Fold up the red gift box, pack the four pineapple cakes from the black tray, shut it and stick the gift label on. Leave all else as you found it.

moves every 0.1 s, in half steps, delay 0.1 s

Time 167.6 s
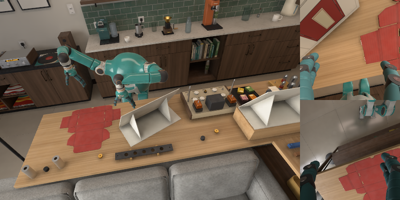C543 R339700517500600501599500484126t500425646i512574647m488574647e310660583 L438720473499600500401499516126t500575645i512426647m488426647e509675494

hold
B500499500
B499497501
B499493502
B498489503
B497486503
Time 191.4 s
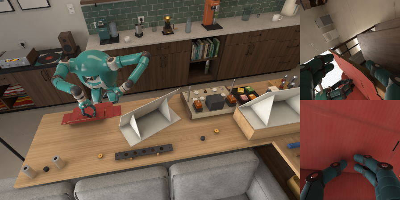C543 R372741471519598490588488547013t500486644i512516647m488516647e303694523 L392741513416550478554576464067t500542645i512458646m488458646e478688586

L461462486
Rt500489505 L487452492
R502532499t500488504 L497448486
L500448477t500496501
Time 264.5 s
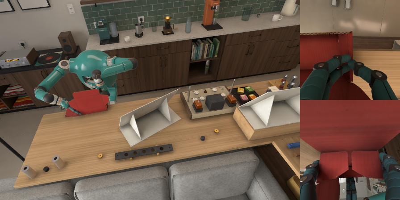C543 R345738492574564519476500597123t500429647i512569649m488570648e248723529 L394726500500600498599500512000t500504644i512493647m488495647e453678546

Rm500497501 L503528501
hold
hold
hold
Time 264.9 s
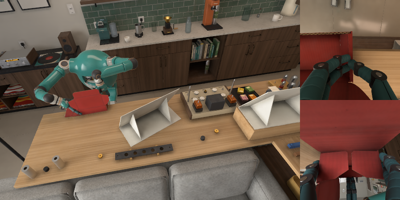C543 R345738492575564518476500597123t500430647i512569648m488570648e248723529 L394726500500600499599500512000t500504644i512493647m488495647e453678546

Rt500503502i500497501m500501500 L500512500t500497499i500504498m500504498
L500496500t500507501i500495500m500494500
Ri500498501 L500486500t500516501i500486500m500484500
Rt500503501 L500478500t500519501i500482501
Ri500498501m500500499 L496484499t500516500i500486500m500485500
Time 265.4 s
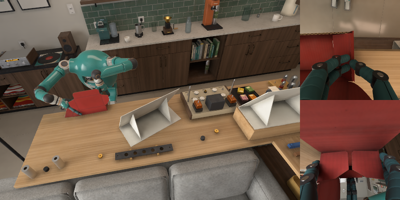C543 R345738491575564519476500597125t500428647i512570648m488572647e248723529 L394725500500600500599500512004t500511645i512489646m488490646e452678545

L493494498m500491500
L493500498t500504500
Rt500502500 L494500500
Rt500501500i500498500m500499501 L492502503
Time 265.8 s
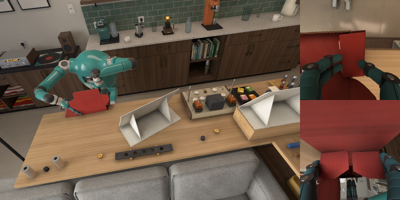C543 R345738491574564519475500597126t500429647i512571648m488574646e248723529 L393723500500600500599500512034t500526645i512476646m488476647e451677545

L494506506
Rt500501500 L496506506
Rt500501500
Rt500501500i500499500
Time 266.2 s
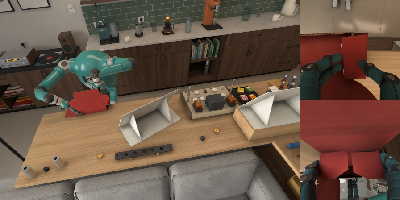C543 R345738491574564519475500597126t500428646i512570647m488575646e248723529 L392724501500600500599500512034t500526646i512475646m488475647e451677545

Rt500501501m500498502
Rt500501501i500500501m500497502
Rt500501501
Ri500501501
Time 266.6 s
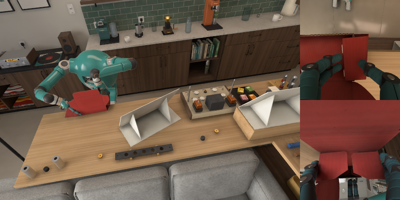C543 R345738491574564519475500597126t500427646i512571648m488575647e248723529 L392724501500600500599500512034t500526646i512475646m488475647e451677545

R501500502i500499500m500496501
Ri500500499
Rm500496501
Ri500501500
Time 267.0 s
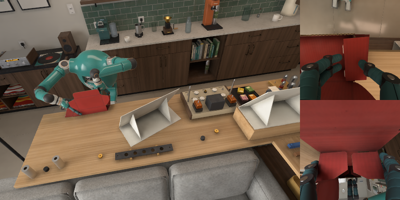C543 R345738492574564519475500597126t500426646i512570648m488574647e248723529 L392724501500600500599500512034t500526646i512475646m488475647e451677545

Rt500503501
Rt500501500i500502500m500499500 L511498502498502511500
R499500498 L531494504494502532500
Rm500499500 L547498507491502548500
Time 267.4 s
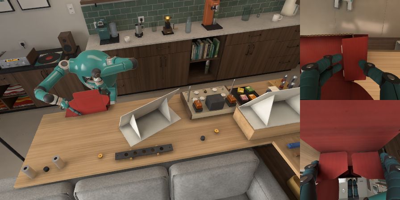C543 R345738491574564519475500597126t500426646i512572648m488574646e248723529 L394723501489599498599511511034t500526646i512475646m488475647e457679549

Rm500499500 L549508508489502553500
Rt500501500m500499500 L539520507489500553500
L521530505489500553500
L500526500491498546500
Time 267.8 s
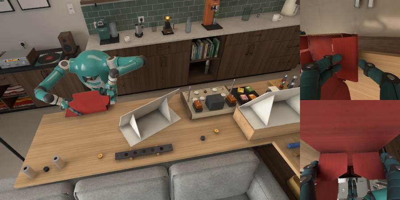C543 R345738491574564519475500597126t500426646i512573648m488575646e248723529 L401726502457590491590544508034t500526646i512475646m488475647e469684564

Rm500499501 L482512496494498530500
Rt500502501 L468502492498500507500
Rt500503501 L461502493502500489500
Rt500504502 L466508493507500472500e470488445
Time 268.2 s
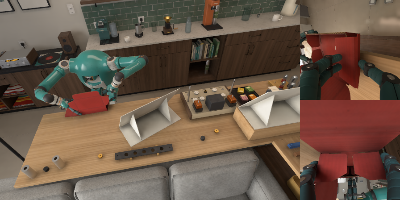C543 R345738491574564519475500597126t500426645i512573648m488576645e248723529 L396728501445583488583556507034t500527646i512475646m488475647e472687568

Rt500504502 L478516497510500456500
Rt500505502m500496501 L486522496509500448500t500499500
Rt500505502m500496502 L490526497511500447500
Rm500496502 L491530499511500447500
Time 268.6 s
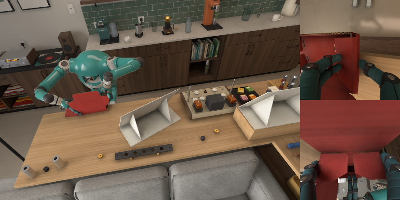C543 R345738491574564519475500597126t500427646i512573647m488576645e248723529 L393733500476597495597524510034t500526646i512475646m488475647e462683553

Rm500496502 L491530499510500445500
Rt500504502 L495522498508500457500
Rm500495502 L497510499503500480500
hold
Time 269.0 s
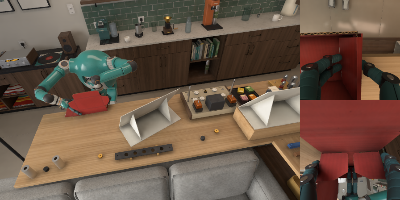C543 R345738491574564519475500597126t500428647i512573647m488576646e248723529 L392737500505600501599495511034t500526646i512475646m488475647e451682542

Rm500495502
Rt500503501
Rm500495502 Lt500497500i500499501m500503500
Rt500502501 L504502499499502498500t500495500i500499500m500505500
Rt500501500 L508502497t500495500m500505500
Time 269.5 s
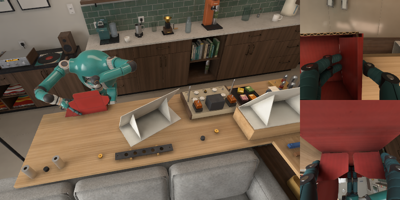C543 R345738491574564519475500597126t500428647i512573647m488575646e248723529 L392737500505600501599495510031t500524646i512474647m488477647e451682542

Rm500495502 L509502497t500494500m500501500
Rt500501500 L509500497502502499500t500494500
L508500499t500495500
Rm500496501 L508500499501502497500t500494500
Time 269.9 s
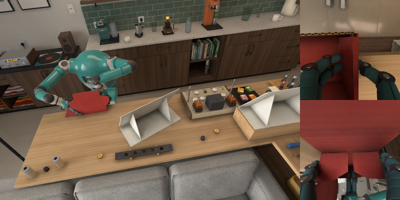C543 R345738491574564519475500597126t500427646i512573647m488574646e248723529 L394738500506600502599494509026t500518646i512474646m488476647e451682542

L508500499t500494499
L508500499t500494500m500501499
L507500502499500503500t500495500
Rm500498501 L505500502t500495500
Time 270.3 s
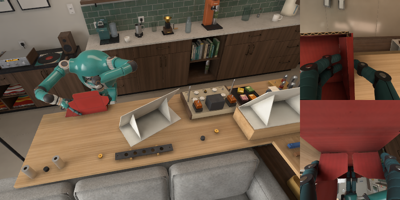C543 R345738491574564519475500597126t500427646i512573647m488573646e248723529 L396738500506600501599494508019t500510646i512473646m488476647e452682543

L503500501498500507500t500495500
Rt500503501m500498501 L502498499498500511500t500494497i500506499m500506499
Rm500498500 L502498499497500516500t500486492i500513497m500514496e520498520
L503500501498500518500t500479487i500520494m500520493
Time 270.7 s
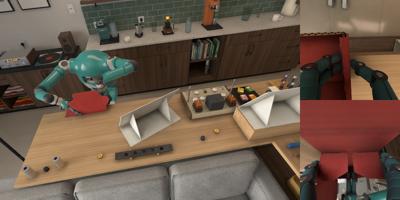C543 R345738491574564519475500597126t500428647i512573647m488574646e248723529 L396738500499600500600501508012t500506644i512476646m488478646e455682546

L501500502498500511500i500517494
Rm500498501 Lt500482490i500514495m500515495
Lm500514495
Rm500498501
Rt500503501
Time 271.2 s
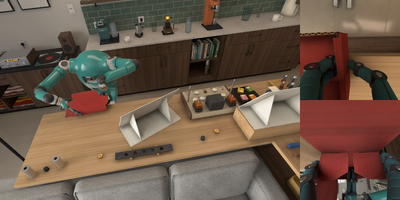C543 R345738491574564519476500597126t500429647i512573647m488575645e248723529 L396738500494600499599506508004t500503643i512481645m488483645e457683548

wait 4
Rm500498502 L497500499501500497500t500485492i500513496m500513496
R503500501 L497500499502500493500t500487493i500511497m500511496
Rt500503502m500497502 L497504497502500487500t500489494i500509497m500510497
L495508498503500480500t500490495i500508497m500508497
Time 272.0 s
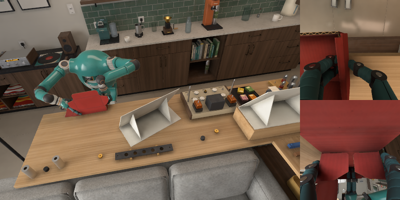C543 R345738491574564519476500597126t500429647i512573647m488576646e248723529 L396738500497600500600503509004t500503643i512481645m488483645e456682547

L496510499503500478500i500507498
L496508499503500480500t500491496i500506498m500507498
Rt500503501m500496502 L496510499504500482500m500506498
Rt500502500m500495501 L497512499503500484500i500505499
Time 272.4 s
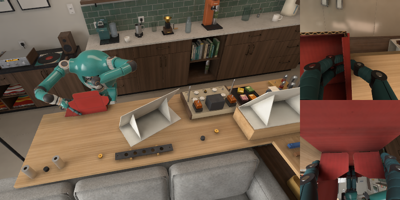C543 R345738491574564518476500597126t500428647i512573647m488576646e248723529 L396739500512599502599488509005t500504644i512481645m488483645e451682542

L497512499t500491496m500505499
Rt500501500
Li500504499m500504499
hold
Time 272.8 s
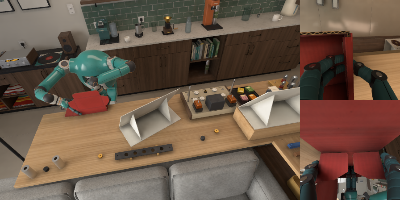C543 R345738492574564519476500597126t500427646i512573647m488574646e248723529 L396739500516599503598483509005t500505644i512481645m488484645e448681540

hold
hold
Rt500502501m500498501
hold
Rm500499501
Rt500503501
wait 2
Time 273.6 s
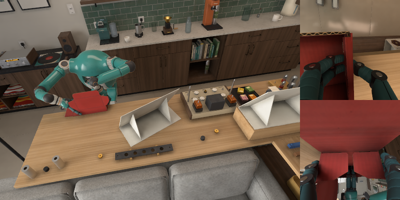C543 R345738491574564519476500597126t500428647i512573647m488575646e248723529 L396739500517599503598483509005t500505644i512481645m488484645e448681540

Rt500499499i500502498m500501499 L497500499499500504500t500494497i500503500m500503500
Rt500489493i500511493m500510494 L493490498500502511500t500498499i500501500m500501500
Rt500487492i500512493m500512492 L492486496498502513500t500501500i500499500m500499500
Rt500488493i500510494m500512492 L495484498498502513500t500502500i500498500m500498500
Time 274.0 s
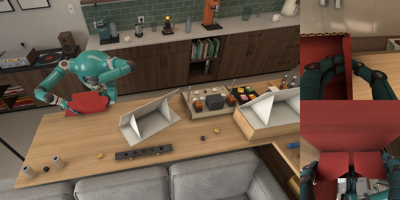C543 R345738491574564519475500597126t500420642i512580643m488582642e248723529 L395737499510599502599490508007t500506645i512480646m488482646e450681541

R497498503500508500500i500505497m500505497 L497486499498500513500t500503500i500497500m500497500
R492496507500514500500i500503498 L497488499498500511500t500505500i500496500m500496500
R479488501500512500500m500499501 L498492501498500507500t500520500i500487500m500486500
R468480492t500499500 Lt500524501i500478501m500478501
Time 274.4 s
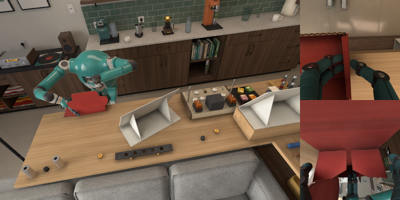C543 R344738492575564514481500598126t500414638i512585640m488587638e246723530 L394735499503600500600497507015t500510645i512477646m488479646e452681543

R460472489 Lt500529501i500472501m500472501
R461470491 Lt500524500i500480500m500480500
R475478496 Li500491500m500491500
Li500500499m500500499
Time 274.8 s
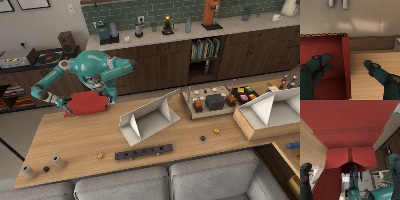C543 R336731490576564513483500598126t500413638i512586639m488586639e241720532 L394735499502600500600498508076t500544646i512450647m488452647e452681544

Li500504500m500502500
Li500504500m500502500
R496496499t500505503i500496503m500496503 Lt500501500
R473466497t500513507i500488507m500488507
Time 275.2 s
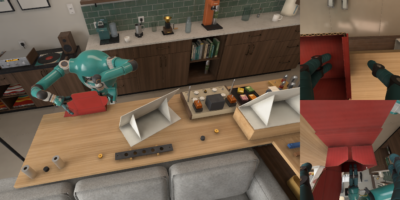C543 R336731490576564513483500598126t500413638i512586639m488586639e241720532 L394735499502600500600498508076t500546645i512453646m488453646e452681544

R449436493502502499500i500488507m500488507e481460507
R437430495512512498500t500510505i500488505m500487505
R437442501527522497500t500507502i500489502m500489502
R445468507539532497500t500505501i500489501m500489501
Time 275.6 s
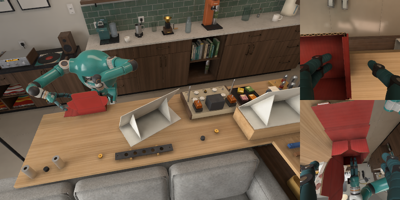C543 R325719489577563513489494599126t500426645i512573646m488573646e237714534 L394735499502600500600498508076t500547645i512453647m488454646e452681544

R453488510544540497500t500505500i500488500m500488500
R455498512545542497500t500506500i500489500m500488500
R458500513547542494500t500510500i500489500m500489500e455492541
R458500513549542495500t500510500i500489500m500488500e455486546
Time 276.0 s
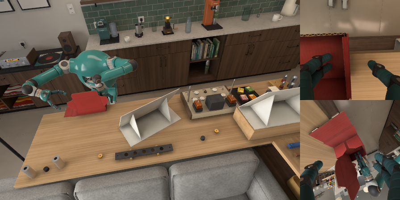C543 R313716491582557508520458589104t500435646i512557647m488556647e226711543 L394735499502600500600498508076t500547645i512453647m488454646e452681544

R458500513547542496500t500509500i500489500m500488500e457482547 L497500497
R458500513547540496500t500508500i500489500m500488500e459484551 L486504490501500497500
R456500513547540494500t500508500i500489500m500488500 L472506482500500494500
R455502512547542496500t500509500i500488500m500488500 L467510480502500493500
